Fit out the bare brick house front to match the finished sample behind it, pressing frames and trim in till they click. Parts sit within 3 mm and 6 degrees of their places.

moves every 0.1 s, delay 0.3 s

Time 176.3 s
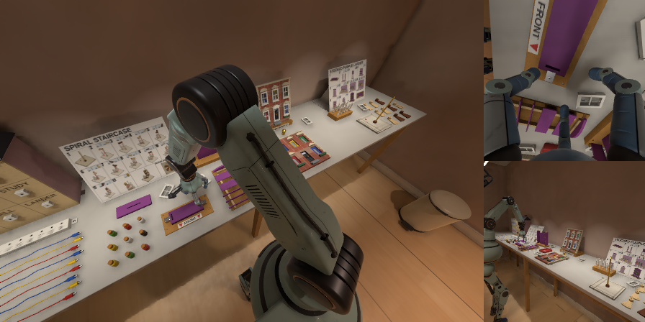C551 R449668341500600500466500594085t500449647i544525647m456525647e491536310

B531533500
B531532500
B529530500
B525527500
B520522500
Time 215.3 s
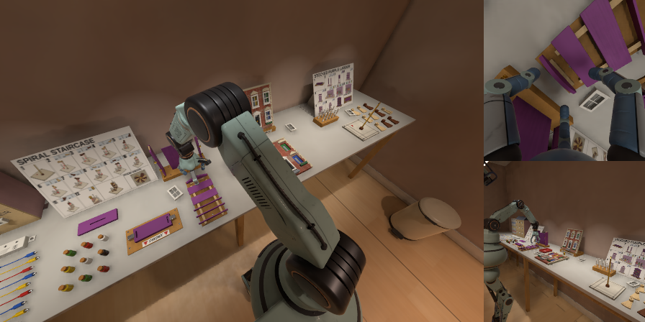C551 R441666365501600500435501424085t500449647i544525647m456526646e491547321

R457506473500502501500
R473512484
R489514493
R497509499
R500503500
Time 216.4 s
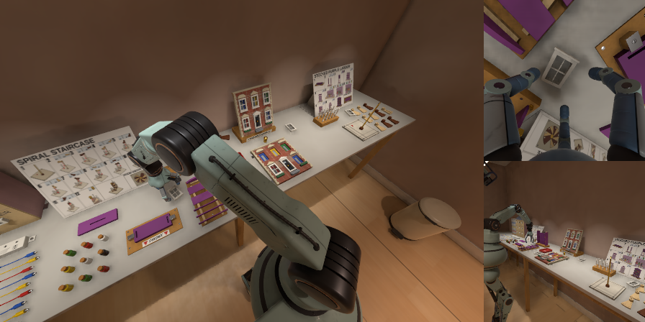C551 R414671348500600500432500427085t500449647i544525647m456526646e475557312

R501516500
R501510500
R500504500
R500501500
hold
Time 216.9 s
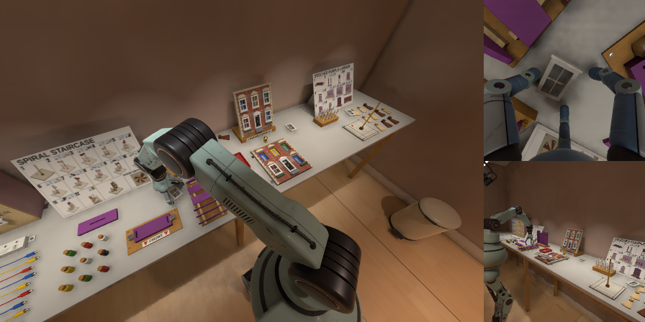C551 R415680348500600499432500427085t500449647i544525647m456526646e473563313

hold
Rt500507500i484492500m515491500
hold
Rt500506500i486492500m514492500
hold
Rt500503500m505497500
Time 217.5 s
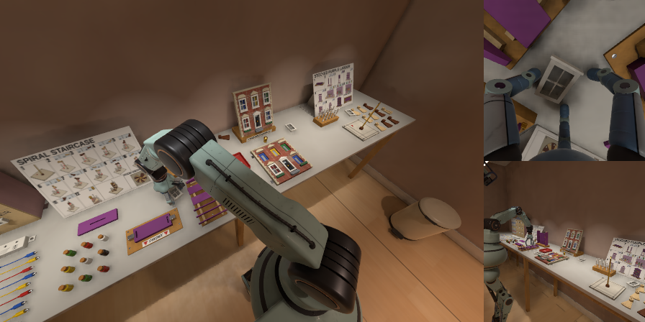C551 R415681348500600499432500427074t500453647i538522647m462522647e473564313

Rt500504499m506495499
Rt500505499i498498499m506494499
Rt500506499i497497498m506494498
Rt500507499i496496498m504494498
Rt500508499m502494498
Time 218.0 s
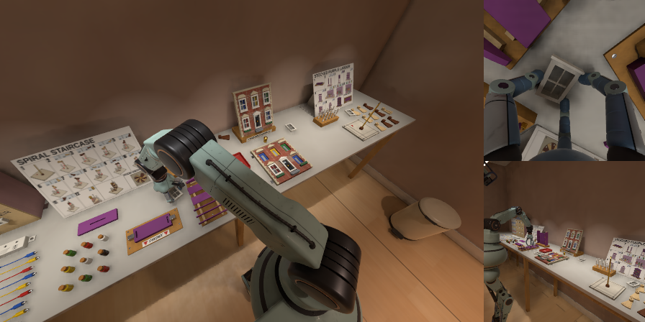C551 R415681348500600499432500427057t500456647i529517647m473517647e473564313

hold
hold
R500492500
R502482501
R513471506500501500500
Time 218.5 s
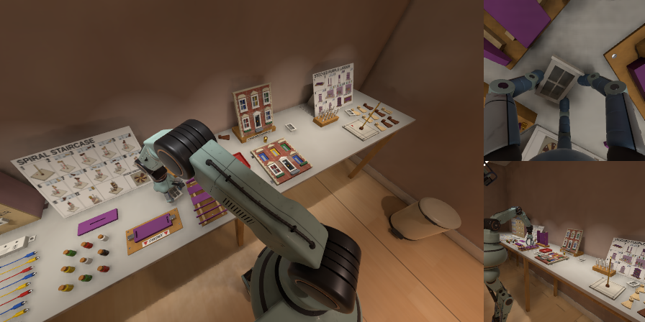C551 R415681348500600499432500427055t500456647i527516646m474515646e473564313

R526466513500502500500
R540473521500503500500
R550484525500504500500
R554494527500505500500
R555499528500505500500
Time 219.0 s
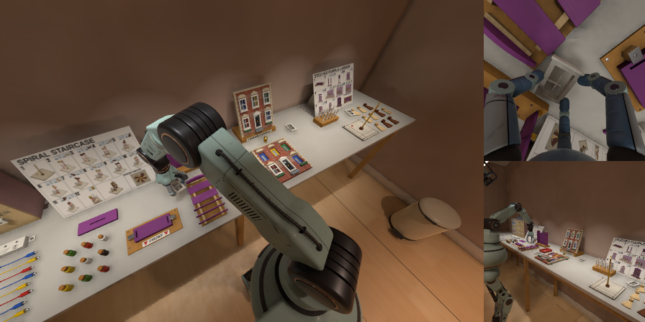C551 R423668352499600500430499428055t500456647i527516646m473515646e479554313

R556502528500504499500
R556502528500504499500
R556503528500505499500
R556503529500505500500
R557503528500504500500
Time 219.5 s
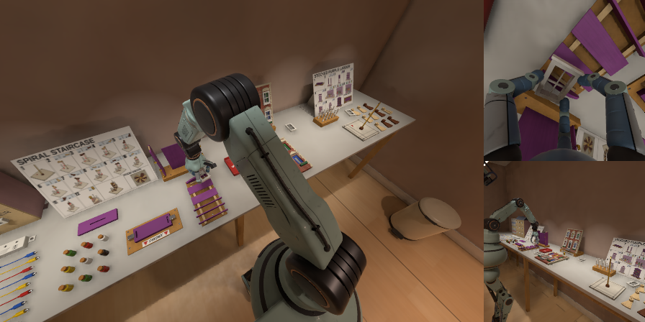C551 R453666367499600500425499434055t500456647i527516646m473515646e495543321

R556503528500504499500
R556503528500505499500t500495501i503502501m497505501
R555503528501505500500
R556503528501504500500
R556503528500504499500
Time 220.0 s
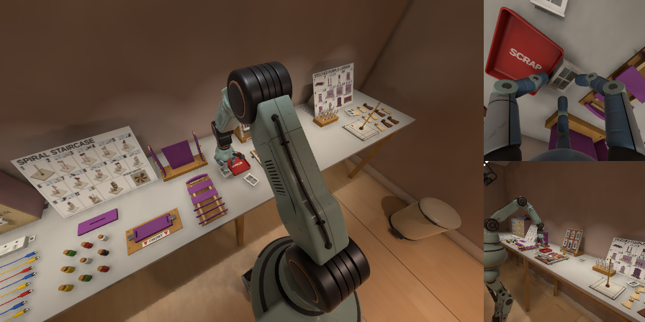C551 R484668382498600499419498441045t500463646i525513645m476510645e510541330

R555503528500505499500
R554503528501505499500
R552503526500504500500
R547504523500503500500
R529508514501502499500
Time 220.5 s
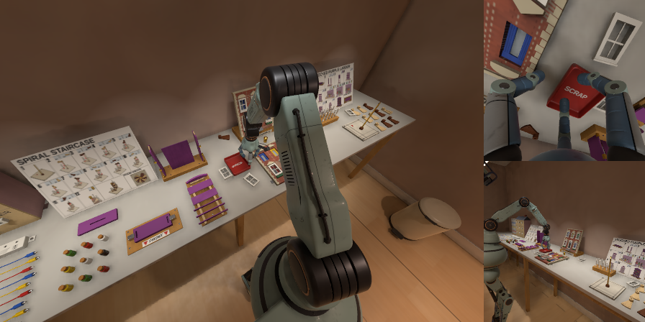C551 R515670398498600500414498449055t500457647i528516646m472516646e526544338

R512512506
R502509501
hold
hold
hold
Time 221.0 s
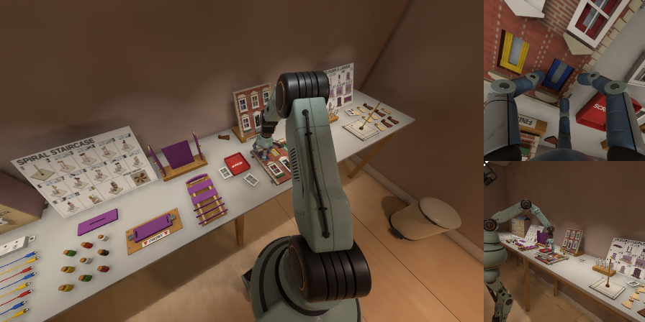C551 R532674406498600500412498452055t500457647i528516646m472516646e537550344

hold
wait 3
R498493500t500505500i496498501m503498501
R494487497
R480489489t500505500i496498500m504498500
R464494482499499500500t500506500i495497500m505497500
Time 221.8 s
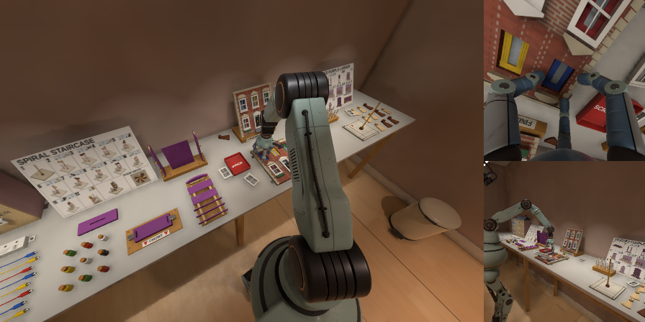C551 R532674406498600500412499452055t500457647i528516646m472516646e537550344

R454495477499498500500t500506500i495497500m505497500
R450496475500498500500t500506500i495497500m505497500
R449497474500498500500t500506500i495497500m505497500
R448497474499498500500t500506500i495497500m505497500
R448497474499498500500t500506500i495497500m505497500
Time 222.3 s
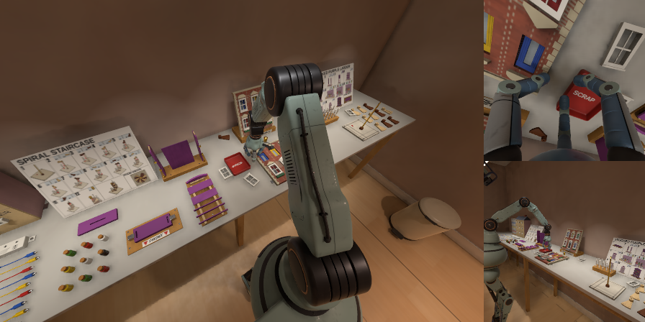C551 R515669398499600500413499450039t500466647i521512647m478512647e529544339

R449497474500498500500t500506500i494497500m505497500
R452497475500498500500t500506500i494497500m505497500
R459498479499498500500t500506500i494497500m505497500
R472503486t500506499i495497499m505497499
R485506493500499501500t500506499
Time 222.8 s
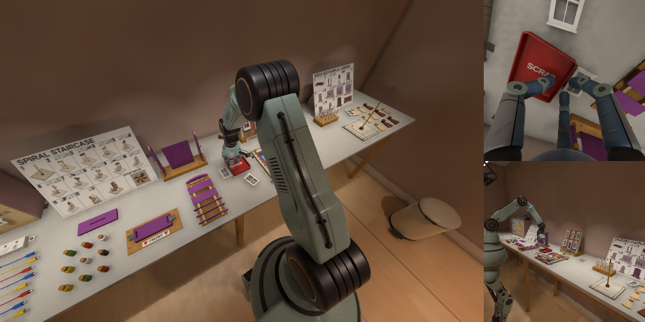C551 R487667383500600500415500447022t500476647i514508647m485508647e514541331

R495505498t500505500m503498500
Rt500504500
Rt500504500
Rt500505500
R500501500
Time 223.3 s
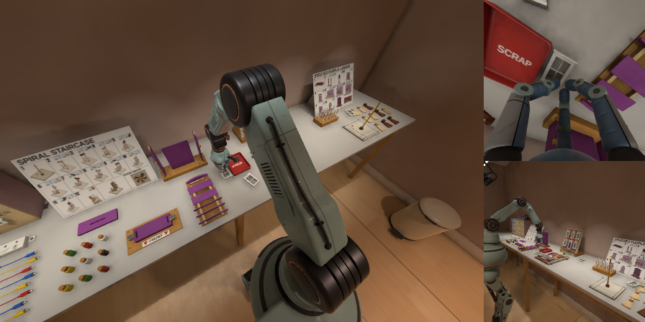C551 R476669378500600500416500446008t500484646i508505647m491505647e507542328

R500507500t500503498i494497497m506497496
R500513501t500502500i500500501m500500499
R500516501i501500500m499501500
R499516501i501501501
R500515501
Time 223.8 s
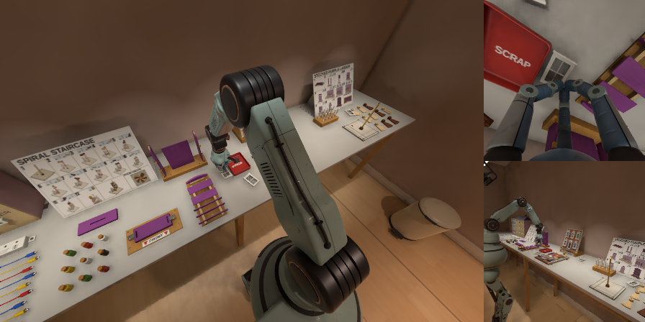C551 R476671378500600500416499446001t500490646i507504646m493504646e507542329

R500512501
R500509500
R500506499
R501504498
R502504496
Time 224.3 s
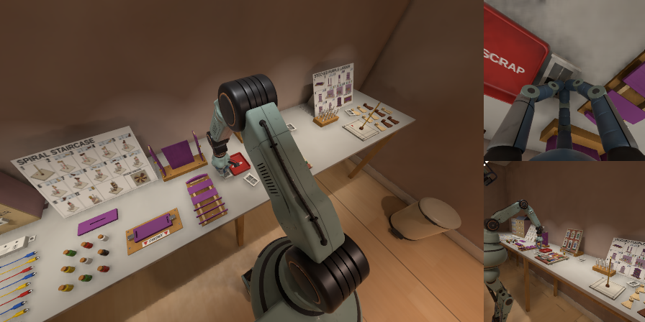C551 R476679379500600500416499446002t500491646i508505647m492505646e505548332

R504504491
R506503486i502501501
R508503483i503502501m501501501
R508503481
R508503480i504502502
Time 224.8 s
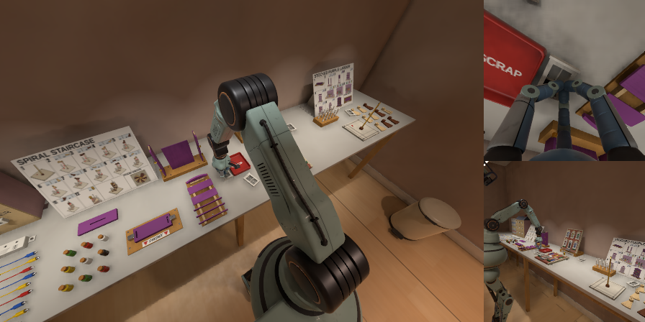C551 R477679376499600500416499446001t500491647i506504646m491504646e505547332

R508503481m501502501
R508503482
R508503484i504502502m500503501
R506503488
R503503492
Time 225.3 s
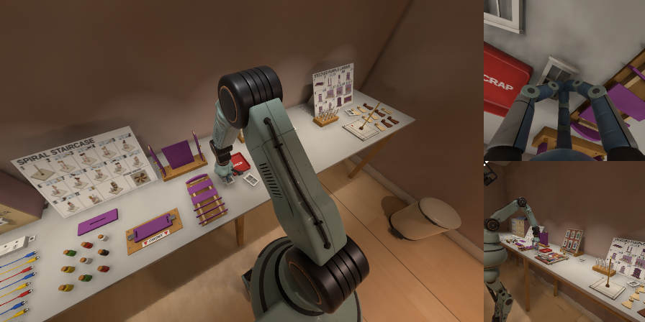C551 R481679367499600501416499446002t500491647i507504646m492503646e506543329

R502502496m500503502
R501501498i504503503
R500496499m499503502
R500491499i503502502
Ri500499500m499500500
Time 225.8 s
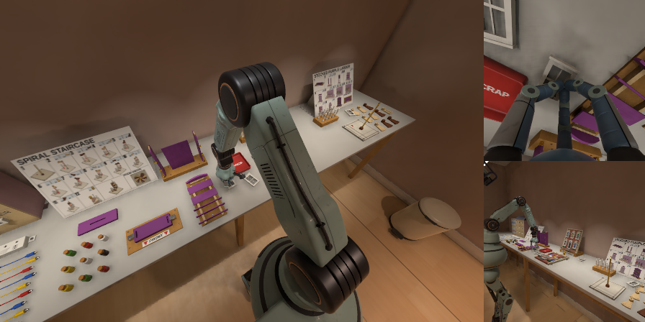C551 R483679363499600500416499446002t500491647i508505646m493505647e506540327

R501497500i498498498m500498499
Ri497498498
R500500500
R500499500t500494500i504502499m495502499
R500495500t500482500i515509500m485509500
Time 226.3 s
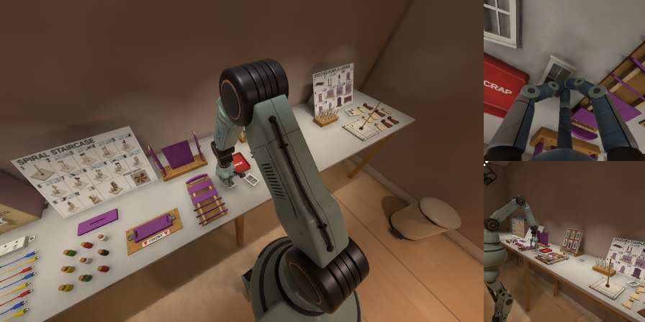C551 R483676363499600500416499446004t500491647i510505647m492505647e507539326

R500491500t500475500i525514500m475514500
R500489500t500470500i531518500m468518500
R500489500t500474500
R500493500
Ri506504500
hold
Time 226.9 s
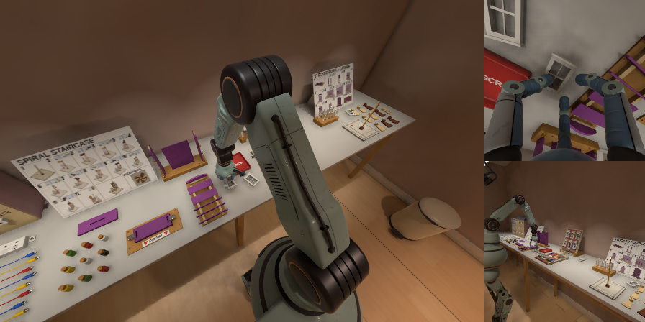C551 R483673363499600500416499446052t500466647i530517647m470517647e508536324

Rm499501500
R500501501
R500507502
R499514503500499499500
R498519503
R499521502
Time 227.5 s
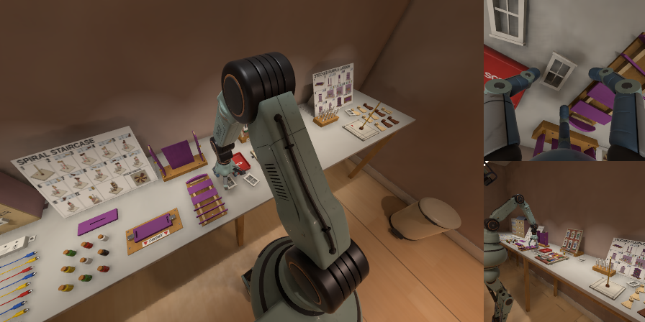C551 R483671363499600500416499446085t500449647i544525647m456525646e509535323

R500517501
R500510500
R500504500
R500501500
hold
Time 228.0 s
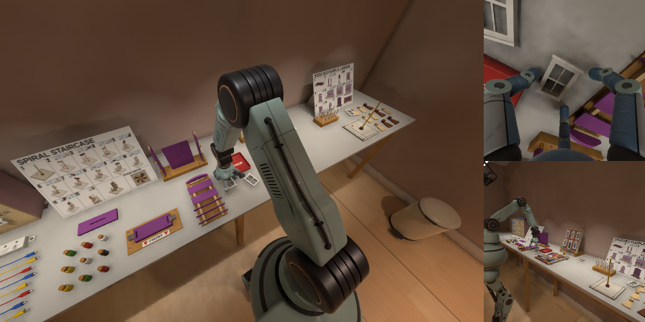C551 R483680364500600500417500445086t500449647i544525647m456525647e506542328

hold
Rt500508500i485491500m515491500
hold
Rt500506500i486492500m514492500
hold
Rt500502500m507496500
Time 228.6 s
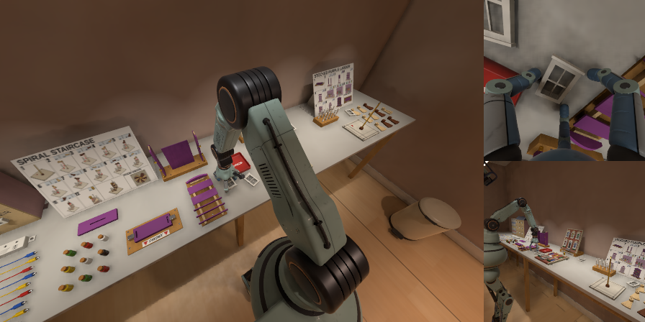C551 R482682364500600500417500445074t500453647i538522647m462522647e505543329

Rt500503499i496497499m507495499
Rt500505499i496497499m508494499
Rt500506498i495496498m506494498
Rt500508498m504494497
Rt500509498i498497498m501495497
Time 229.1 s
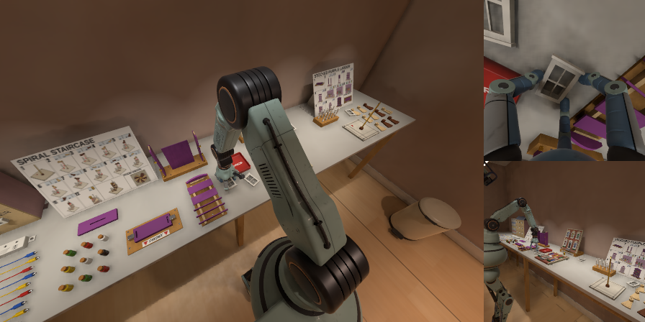C551 R482682364500600500417500445056t500455647i528517647m474516647e505543328

hold
hold
R500493500
R502485501
R511476509
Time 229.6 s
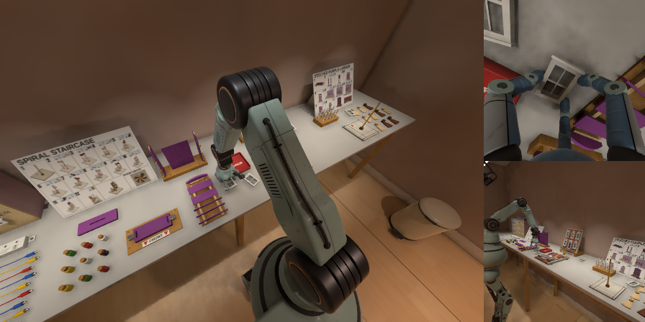C551 R482682364500600500417500445054t500456646i526516645m474516646e505543329

R521472519500501500500
R532478529500502500500
R540487536499503500500
R543492539499503500500
R544495540500502500500
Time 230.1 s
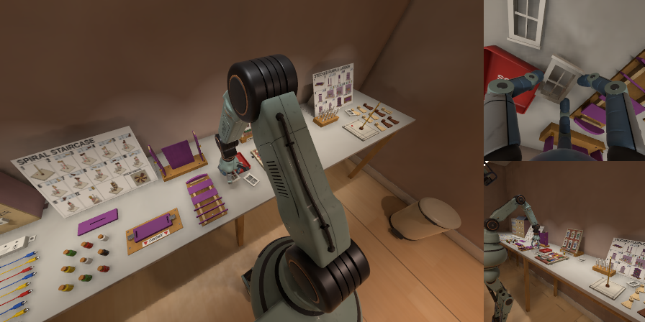C551 R489671370500600500416500446054t500456646i526516645m474516645e511537326

R544496539500502500500
R544495539500502500500
R543496538501502500500
R541499536501503499500
R534507530
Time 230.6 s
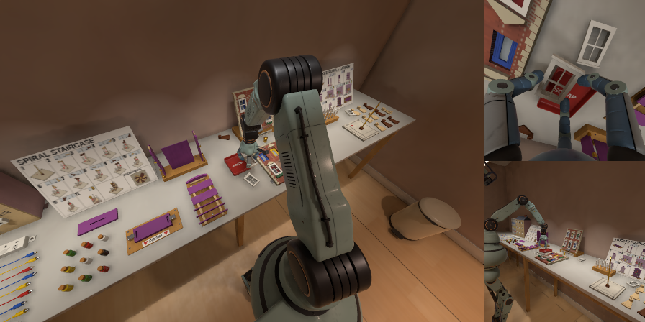C551 R513667391499600499414498450054t500456646i526516645m474516645e525539334

R525514523500501500500
R513517512
R504516504
R500509500
hold
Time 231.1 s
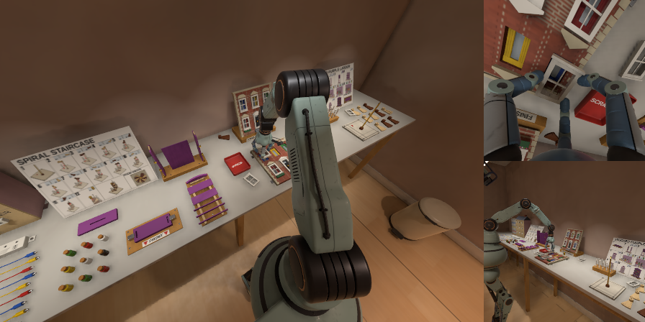C551 R531670407499600498412498453054t500456646i526516645m474516645e536548343

hold
R500500500
R500501500501500499500
R500502500501500498500
R499504499501500498500
R499508499
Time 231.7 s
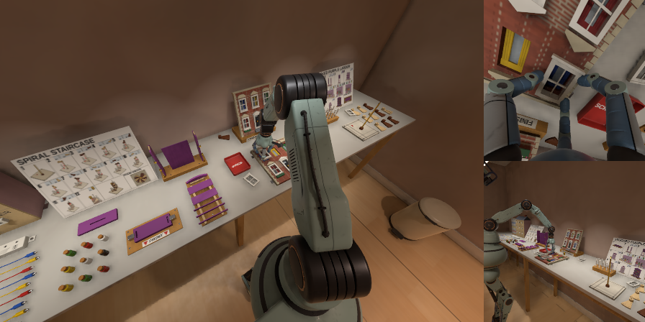C551 R531674407499600499412498453054t500456646i526516645m474516645e536551345

R500510499500500499500
R501508500
R500504500
R500502500
hold
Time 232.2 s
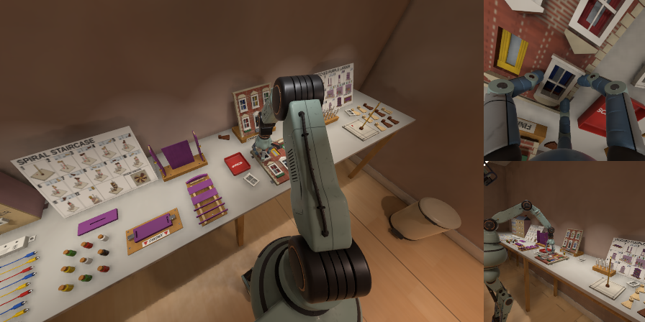C551 R531677407502600500412501453054t500456646i526516645m474516645e535553346

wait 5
R501500500
hold
hold
R500501500t500500501i502500501m499500501
Rt500500501i501500500
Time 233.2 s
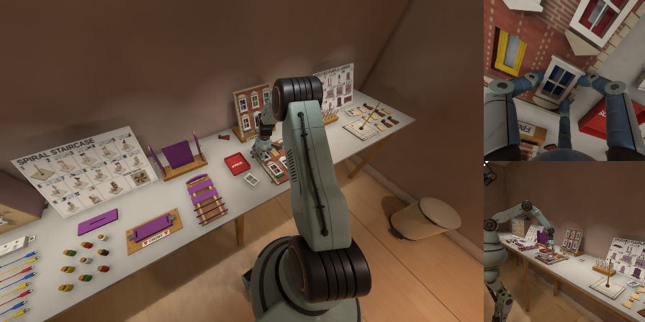C551 R531678407502600500412502452054t500456646i526516645m474516645e535553346

Rt500499500m499500500
R500500500t500498499i503501500m497501500
R500498500t500496499i504502500m495502500
R500495500t500489500i518509501m482509501
R500488499t500492501i516508501
R499482496500499500500t500498500m488506500
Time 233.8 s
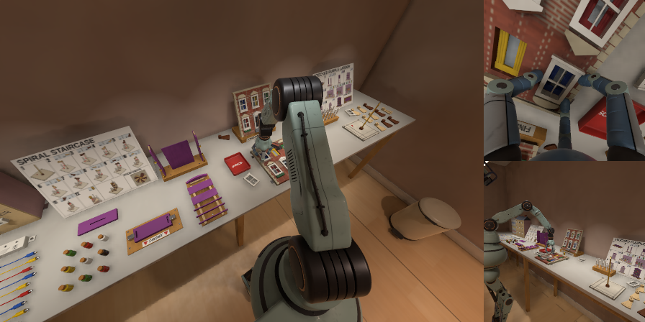C551 R531678407502600500412502452058t500454646i527517645m472518646e535553346

R492478484500496500500t500503500m496502500
R485479470500493500500
R481487458500491500500
R478496452499490501500
R477502451499490501500
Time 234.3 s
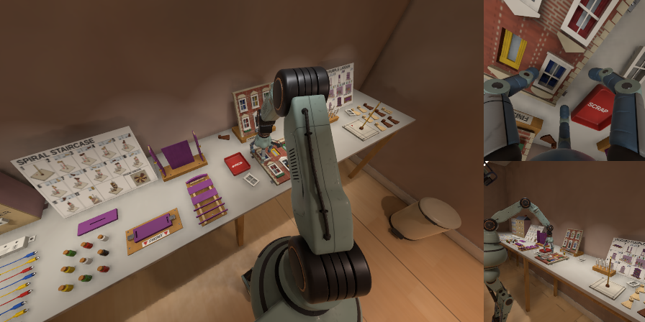C551 R529669402502600501414502449086t500448646i543526647m456525646e535547342

R477504452499490501500
R479505455499490500500
R482505461500492500500
R488506474500495501500
R494507488499497501500
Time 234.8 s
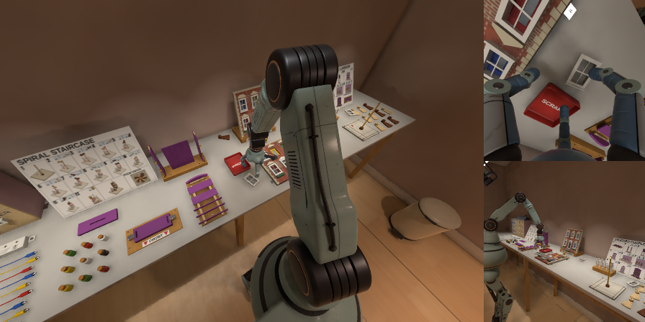C551 R517668376501600501425501434086t500449646i544526647m456525647e528534330

R498506496
hold
hold
hold
R501507500
